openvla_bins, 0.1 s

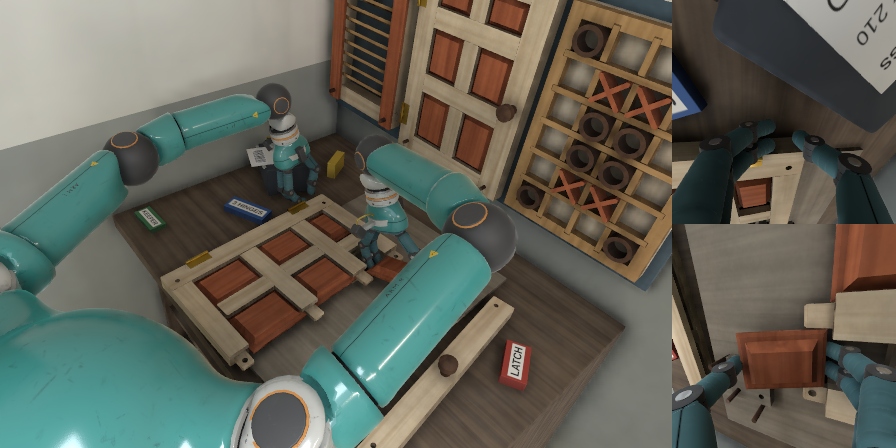R 112 86 991, 18 88 44, -69 -20 70, 84, tips 0 -52 146, 12 49 147, -12 49 146. L -71 -71 1164, 23 75 62, 68 -58 45, 18, tips 0 18 146, 12 -17 147, -12 -17 146. Base. Camera 742, 6 -76 -65

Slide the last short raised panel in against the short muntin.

128 128 128 127 130 129 140 128 128 128 128 128 128 128 128 128 128 128 128 128 128 128 37 128 128 128 128 128 128 128 128 128 128 128 128
